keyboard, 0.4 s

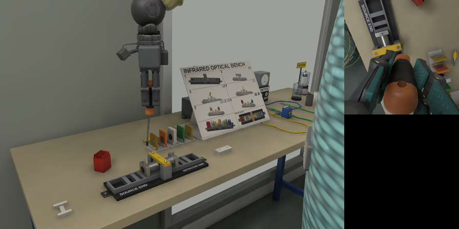R -60 197 746, 0 100 6, -7 -6 100, 30. Camera 433, 0 32 95, 100 0 0

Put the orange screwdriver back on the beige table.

> a43 f14 w56 i7 q36 j1 x30
